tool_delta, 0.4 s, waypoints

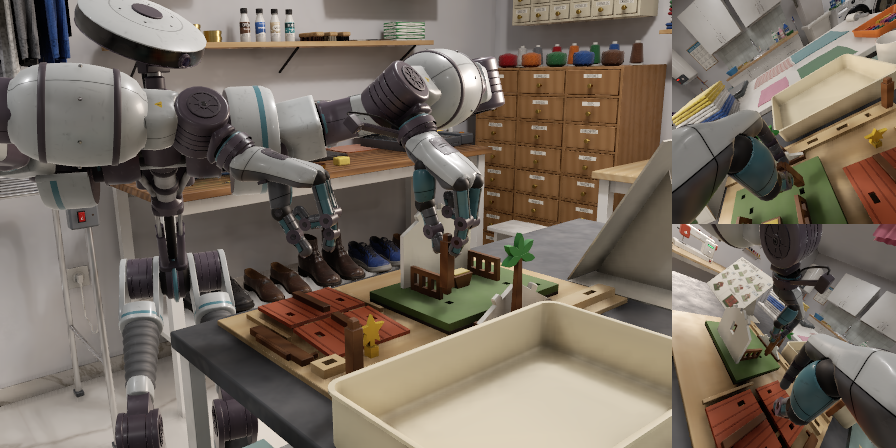R -40 265 950, 25 97 -7, 91 -26 -31, 6, tips 21 39 154, 23 77 155, 9 54 93. L 161 270 942, 2 100 -4, -69 4 72, 2, tips 21 -42 153, 24 -73 155, 9 -56 78. Camera 396, -1 24 97, 100 3 0

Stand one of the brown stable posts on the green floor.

R499500500500500500501t500500500i500500500m500500499 L488504509499499500498t501486496i502513495m500500500
